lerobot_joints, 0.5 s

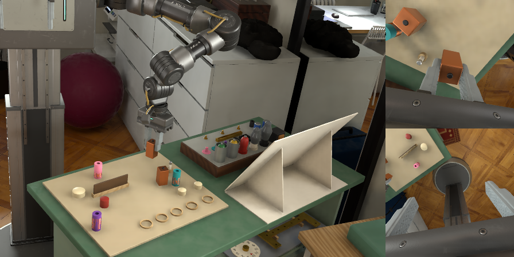R joints 130 11 -86 112 -84 41 -165, 383 -53 509, 0 0 -100, 0 -100 0, 110. L joints 80 53 -114 126 -67 -23 -73, 356 333 100, 0 0 -100, -79 -62 0, 29. Torso joints 895. Base. Camera 1734 -133 925, -82 36 -46, 34 93 12
{"right_j1.pos": 130.1, "right_j2.pos": 10.7, "right_j3.pos": -85.9, "right_j4.pos": 112.5, "right_j5.pos": -83.8, "right_j6.pos": 40.6, "right_j7.pos": -164.5, "right_grip.pos": 100, "left_j1.pos": 80.5, "left_j2.pos": 53.1, "left_j3.pos": -114.0, "left_j4.pos": 125.8, "left_j5.pos": -66.7, "left_j6.pos": -22.6, "left_j7.pos": -72.8, "left_grip.pos": 27, "t1.pos": 894.7, "forward.pos": 0.0, "left.pos": 0.0, "turn_left.pos": 0.0}

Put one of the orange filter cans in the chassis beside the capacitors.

{"right_j1.pos": 130.2, "right_j2.pos": 10.8, "right_j3.pos": -85.9, "right_j4.pos": 112.4, "right_j5.pos": -83.9, "right_j6.pos": 40.8, "right_j7.pos": -164.7, "right_grip.pos": 100, "left_j1.pos": 85.8, "left_j2.pos": 69.0, "left_j3.pos": -114.8, "left_j4.pos": 126.6, "left_j5.pos": -67.3, "left_j6.pos": -17.7, "left_j7.pos": -73.3, "left_grip.pos": 0, "t1.pos": 893.5, "forward.pos": 0.0, "left.pos": 0.0, "turn_left.pos": 0.0}
